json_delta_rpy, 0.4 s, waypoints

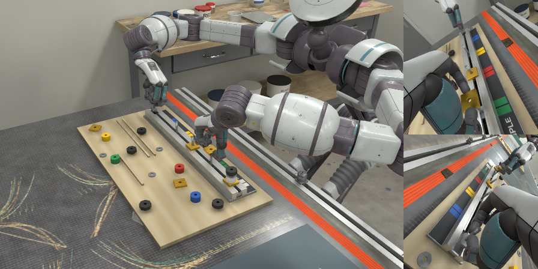R 693 -272 67, 20 6 -98, -12 99 4, 0, tips 24 46 133, 28 69 135, 9 55 79. L 698 123 83, 0 -4 -100, -11 99 -4, 18, tips 24 -32 133, 26 -84 135, 9 -56 79. Base. Camera 1296 1041 806, -45 -73 -52, -85 52 1

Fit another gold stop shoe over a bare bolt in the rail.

{"right": {"position": {"x": -3.7, "y": 0.4, "z": -5.0}, "rotation": {"roll": 0.5, "pitch": -0.3, "yaw": -0.5}, "thumb": {"thumb_x": 0.9, "thumb_y": 4.2, "thumb_z": -2.1}, "index": {"index_x": 0.0, "index_y": -3.4, "index_z": -1.8}, "middle": {"middle_x": 0.0, "middle_y": 0.0, "middle_z": -0.1}}, "left": {"position": {"x": 0.0, "y": 0.1, "z": -26.6}, "rotation": {"roll": 0.3, "pitch": 0.0, "yaw": 0.0}, "grip": 0.10, "thumb": {"thumb_x": 0.8, "thumb_y": -2.9, "thumb_z": -1.0}, "index": {"index_x": 0.8, "index_y": 5.1, "index_z": -1.6}, "middle": {"middle_x": 0.0, "middle_y": 0.8, "middle_z": 0.6}}}
